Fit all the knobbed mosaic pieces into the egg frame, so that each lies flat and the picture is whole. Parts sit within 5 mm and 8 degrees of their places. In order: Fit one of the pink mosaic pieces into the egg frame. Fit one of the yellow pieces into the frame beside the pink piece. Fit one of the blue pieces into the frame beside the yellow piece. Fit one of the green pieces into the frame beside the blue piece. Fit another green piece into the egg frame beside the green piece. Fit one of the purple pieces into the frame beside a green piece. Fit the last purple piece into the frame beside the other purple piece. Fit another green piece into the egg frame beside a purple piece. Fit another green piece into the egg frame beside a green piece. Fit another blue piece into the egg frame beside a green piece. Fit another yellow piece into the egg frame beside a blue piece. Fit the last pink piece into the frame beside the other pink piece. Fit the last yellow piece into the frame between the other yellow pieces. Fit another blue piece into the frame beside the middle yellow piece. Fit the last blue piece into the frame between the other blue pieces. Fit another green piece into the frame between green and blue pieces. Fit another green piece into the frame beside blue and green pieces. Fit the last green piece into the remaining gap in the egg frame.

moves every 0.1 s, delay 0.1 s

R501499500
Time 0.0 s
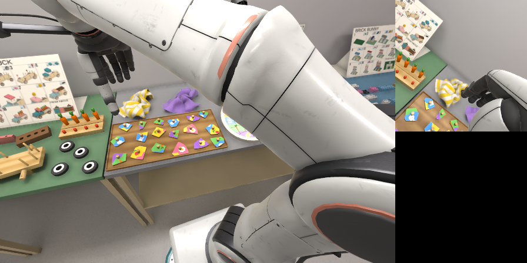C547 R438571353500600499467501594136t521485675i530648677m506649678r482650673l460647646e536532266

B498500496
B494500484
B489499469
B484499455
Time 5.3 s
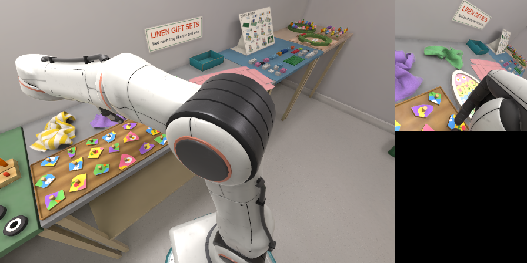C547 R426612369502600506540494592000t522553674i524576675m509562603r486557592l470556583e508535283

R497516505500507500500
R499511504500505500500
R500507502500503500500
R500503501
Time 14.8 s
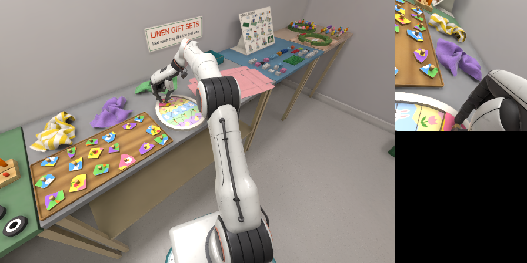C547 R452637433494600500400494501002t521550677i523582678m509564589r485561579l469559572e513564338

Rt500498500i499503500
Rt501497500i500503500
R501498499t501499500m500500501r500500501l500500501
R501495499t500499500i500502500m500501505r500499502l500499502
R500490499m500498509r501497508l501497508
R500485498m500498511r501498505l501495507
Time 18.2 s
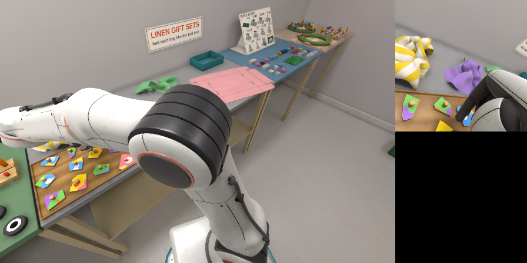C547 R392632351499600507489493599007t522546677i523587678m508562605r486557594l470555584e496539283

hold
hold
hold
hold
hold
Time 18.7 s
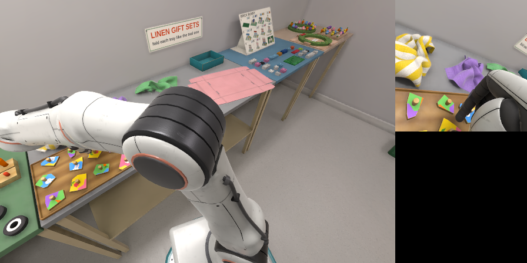C547 R392633350499600506490494599007t522546677i523587678m508562605r486557594l470555584e495539283

R501499501
hold
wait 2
R503503499
R504506498
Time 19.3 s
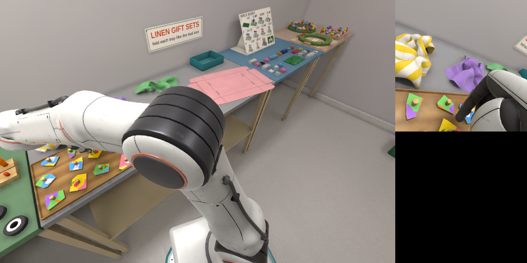C547 R392633350499600506490494599007t522546677i523587678m508562605r486557594l470555584e495539283

R503509498
R501510499t500503500i500498500
R501509500t500505500i500496500
R501505500i500495500
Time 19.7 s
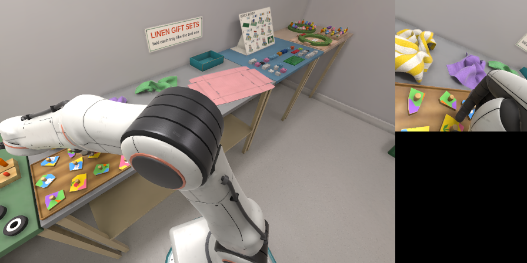C547 R392638350499600506490494599004t522549677i523585678m508562605r486557594l470555584e495540283

R501502500t500505500i500495500
Rt500504500i500495500
Rt500501500i500499500
Rt500504498i501496498m500500499r500500499l500500499
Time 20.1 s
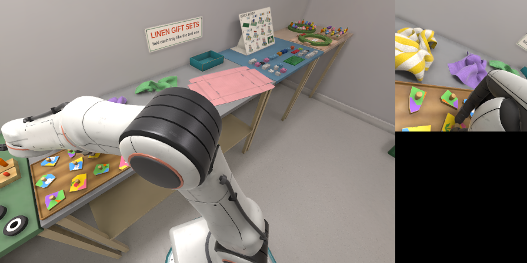C547 R392638350499600506490494599000t522552677i522582679m508562605r486557594l470555584e494540283

Rt500508497i501492497m501500495r500500496l500500497
Rt500510497i501491497l501500496
R501493500t501509497m500500495r500500496l501501496
R502486500i501491497m500500496r500500496l501501496
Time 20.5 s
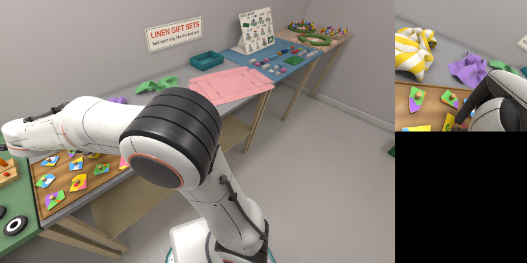C547 R393638350499600506490494599000t521552676i523581678m509562600r486557590l470555581e495540283

R503479502500499500500m500500496r499500496l501501496
R506476505500496500500m500500496r499501496
R512478512500491500500m500500496r500501496l500501497
R520483520500485500500m500500496r500501496l500501497
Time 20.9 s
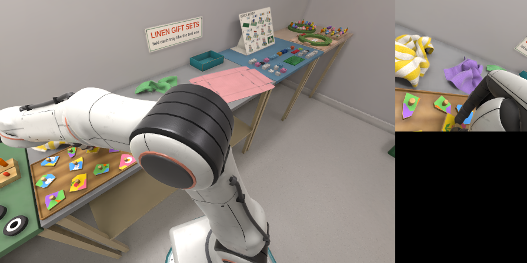C547 R395628353499600506483494598000t521552676i523581678m509563596r486558585l470557576e500537283

R527491528500480500500m500500496r500501496l500501497
R531497532500476500500m500500496
R530499531500477500500m500501496r499502498l500501498
R528499529500479501500
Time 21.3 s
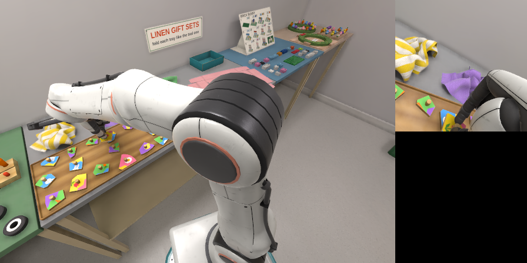C547 R406627365498600505452495588000t521552676i523581678m509563591r486559581l469558573e512534283

R524499525501482501500
R520499521501485501500r500502499l500501500
R518499519500487500500
R518499519500487500500
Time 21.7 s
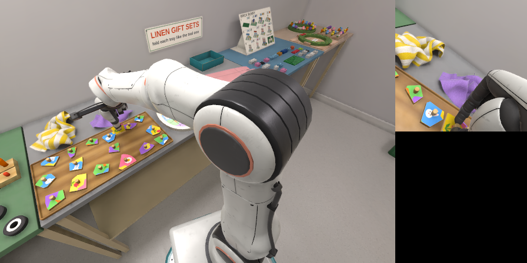C547 R415627375496600504432495573000t521552676i523581678m509564589r486561580l469559572e516534284

R518500518500487500500
R518500517500488501500
R518499518500487501500
R519499520500485500500
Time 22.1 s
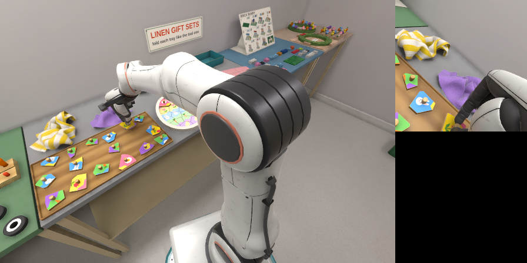C547 R422627384495600503419494559000t521552676i523581678m509564589r486561580l469559572e516534288

R521499522500483500500
R524499525500482500500
R527499529500480500500
R529500531500477500500
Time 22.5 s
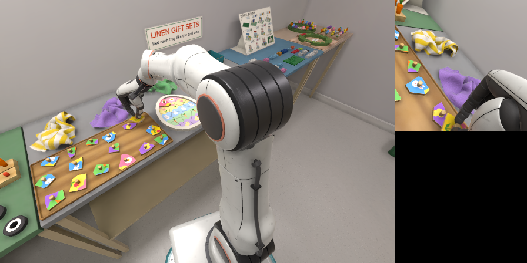C547 R431626395494600502406494535000t521552676i523581678m509564589r486561580l469559572e515537298

R531500534500475500500
R533500535500475500500
R533500535499475499500
R532501534499475499500
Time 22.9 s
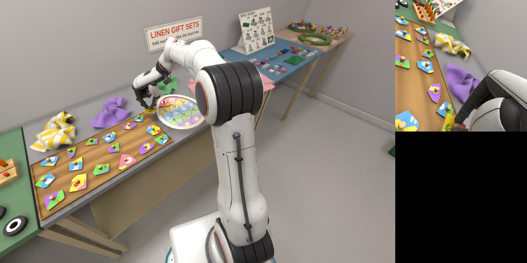C547 R444626410493600500400493497000t521552676i523581678m509564589r486561580l469559572e514547319

R528505529499478499500
R522509522499484499500
R513512513499490499500
R507515506500495498500
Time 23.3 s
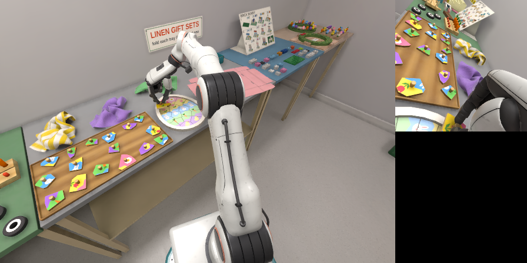C547 R453629420493600498404492472000t521552676i523581678m509564589r486561580l469559572e513561335

R502513501500498498500
R500509499
R501505499
R501501499
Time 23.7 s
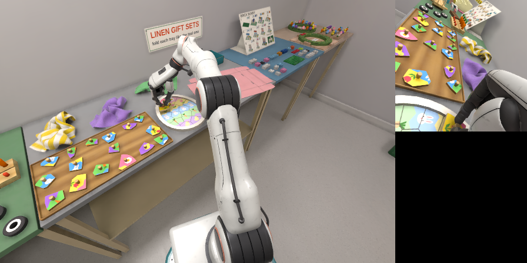C547 R454634420494600498405494470000t521552676i523581678m509564589r486561580l469559572e513563337

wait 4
R500499499
hold
hold
hold
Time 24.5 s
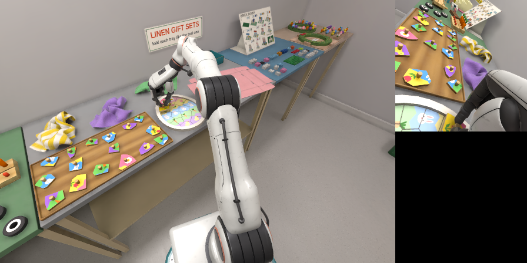C547 R454634420495600498405494470000t521552676i523581678m509564589r486561580l469559572e513563337

hold
R501500499500501501500
hold
R502500499500501500500
R501502499
R501504499
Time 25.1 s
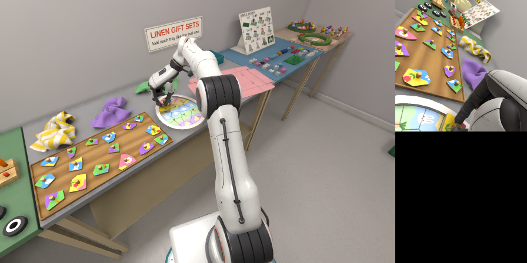C547 R454634420494600498404494471000t521552676i523581678m509564589r486561580l469559572e513562336

R500504499
R500503500
R499502500
R500501500
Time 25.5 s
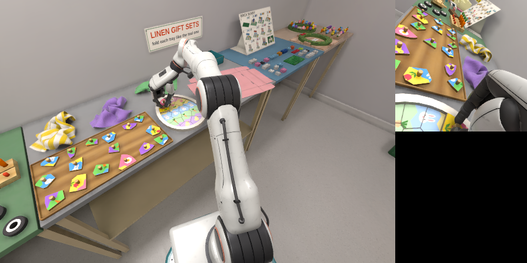C547 R454636421494600498404494472000t521552676i523581678m509564589r486561580l469559572e513563337

R500500500
hold
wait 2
R501499499t501504499i501496499
R502500499t499500500i500499500
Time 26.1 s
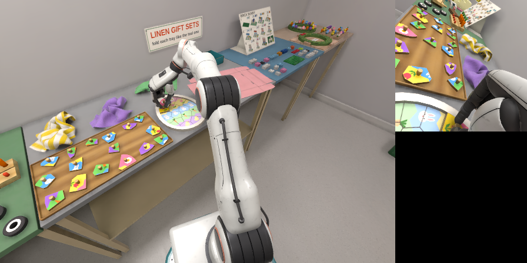C547 R454637421494600498404494471000t521552676i523581678m509564589r486561580l469559572e513563337

Rt500499500i500501500
Rt500498500i500502500
Rt500498500
Rt500497500i499503500
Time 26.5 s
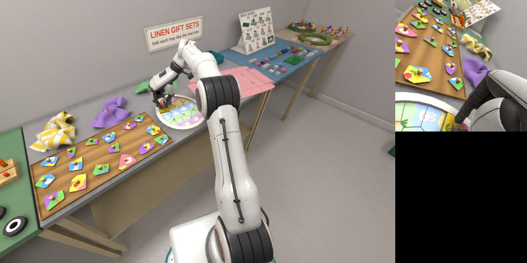C547 R454637421494600498404494472002t521550676i523583678m509564589r486561580l469559572e513563337

Ri499503500
R500498499m500501504r500500504l500500503
R500495499t500499500m500498509r500496508l501497507
R500490499t500499500i500501500m500499506r500498505l500498505
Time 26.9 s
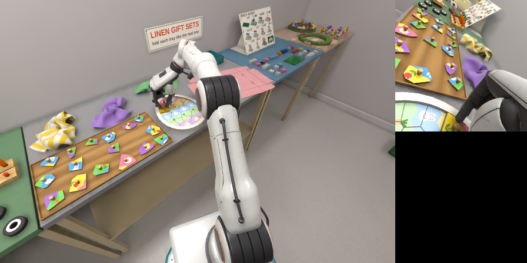C547 R454637421494600498404494471006t521548676i522586678m509564593r486560584l469559576e513563337

R500485498m499498509r500497508l501497507
R497483496m499499507r500499507l501499506
R489485490m499500507l502498504
R480488483500499500500m500500503r500500503l501500502
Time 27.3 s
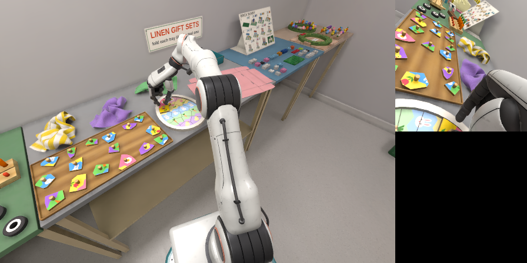C547 R451630419494600498404494472006t521547676i522587678m509562603r486557593l470556583e512561335

R469493475500498500500m500500502l500500501
R460497468500497500500m500500502l500500501
R456499464501496500500
R454499463
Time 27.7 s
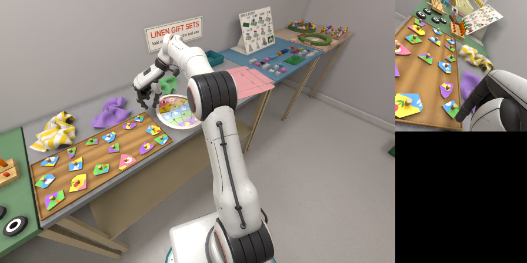C547 R435629406495600498406494467006t521547676i522587678m509562605r486557594l470555584e507555327

R454499463500497501500
R455499464499496501500
R456499464500497501500
R455498463500497501500
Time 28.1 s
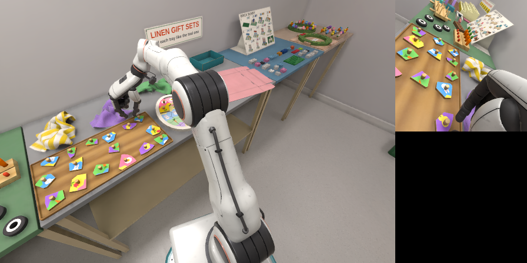C547 R415629390495600498407495463006t521547676i522587678m509562606r486557594l470555584e500552320

R455498462500497501500
R455499464500497501500
R455498464500497502500
R455498464500497502500
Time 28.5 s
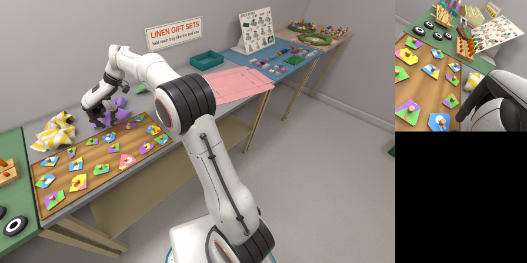C547 R395629373495600497409495459006t521547676i522587678m509562606r486557594l470555584e493552315

R456499464500497501500
R455499463500497501500
R454498463500497501500
R455498464500497502500
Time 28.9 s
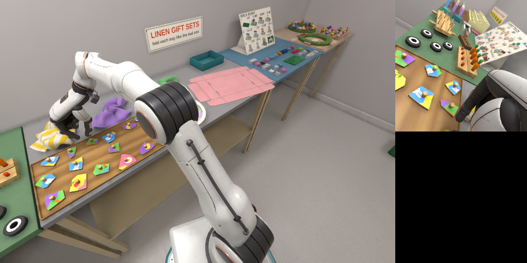C547 R375629357496600497411495454006t521547676i522587678m509562606r486557594l470555584e483556312

R455500464500497502500
R456501465500497501500
R462505470500497501500
R471508476500498502500
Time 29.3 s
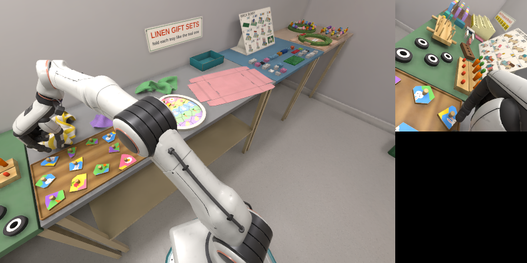C547 R357630342496600497414495450006t521547676i522587678m509562606r486557594l470555584e473563309

R482508485500499502500
R491506493
R498503499
hold
